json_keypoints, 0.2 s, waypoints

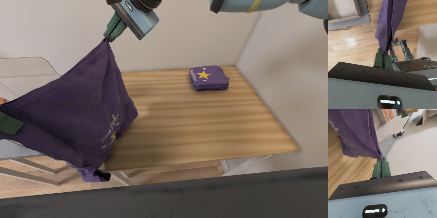R 530 98 410, 28 70 -66, 25 61 75, 2. L 284 215 390, 11 -4 -99, -37 -93 -1, 3. Base. Head -5 52. Camera 166 -7 551, 61 -5 -79, -9 -100 0
{"right": {"points": [496.3, 14.4, 488.5, 527.0, 91.6, 401.2, 532.6, 105.2, 418.1]}, "left": {"points": [271.1, 219.6, 509.6, 280.2, 204.8, 390.4, 288.6, 225.8, 390.5]}, "base": [0.0, 0.0, 0.000], "head": [-0.088, 0.907]}

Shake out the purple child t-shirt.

{"right": {"points": [496.8, 4.8, 474.5, 526.3, 82.5, 387.3, 531.1, 95.1, 402.6]}, "left": {"points": [272.0, 206.5, 496.5, 278.6, 193.2, 377.0, 285.7, 211.9, 377.0]}, "base": [0.1, 0.0, 0.000]}
